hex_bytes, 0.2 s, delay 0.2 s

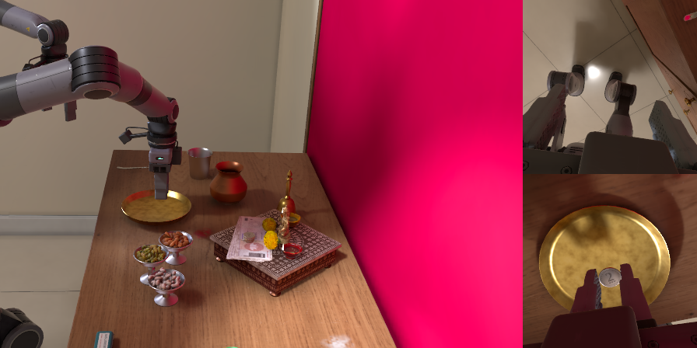R -192 697 1362, 0 100 -1, 4 -1 -100, 24. L -501 594 1593, 0 100 0, 79 0 -62, 94. Camera 756, 3 42 91, 100 -7 0

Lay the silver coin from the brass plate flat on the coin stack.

9709746D87FC8357FEC9C800800800800800800000
